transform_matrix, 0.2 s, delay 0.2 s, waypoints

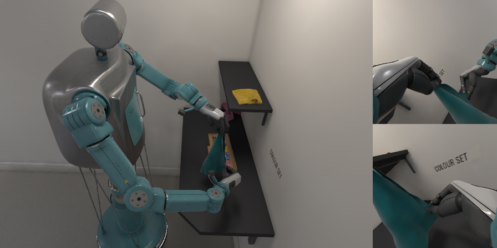R 534 -96 168, -12 93 -34, 99 13 0, 0, tips 14 42 124, 22 48 125, 4 47 125. L 491 -48 338, 36 -20 -91, -79 46 -41, 0, tips 15 -47 121, 22 -52 125, 6 -52 124. Base. Camera 345 -793 961, 0 79 -61, 100 2 3
right matrix: -0.049 0.991 -0.121 0.534 0.339 0.131 0.932 -0.096 0.939 0.004 -0.343 0.168; gripper: 0.000; thumb: 0.014 0.042 0.124; index: 0.022 0.048 0.125; middle: 0.004 0.047 0.125
left matrix: -0.502 -0.788 0.356 0.491 -0.865 0.459 -0.202 -0.048 -0.004 -0.409 -0.912 0.338; gripper: 0.000; thumb: 0.015 -0.047 0.121; index: 0.022 -0.052 0.125; middle: 0.006 -0.052 0.124
base: 0.000 0.000 0.000

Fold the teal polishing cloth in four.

right matrix: -0.048 0.991 -0.122 0.535 0.339 0.131 0.932 -0.131 0.940 0.003 -0.342 0.183; thumb: 0.021 0.082 0.100; index: 0.017 0.021 0.109; middle: 0.005 0.034 0.117
left matrix: -0.503 -0.788 0.356 0.491 -0.864 0.460 -0.202 -0.048 -0.004 -0.409 -0.912 0.338; thumb: 0.020 -0.076 0.103; index: 0.019 -0.029 0.111; middle: 0.005 -0.040 0.117
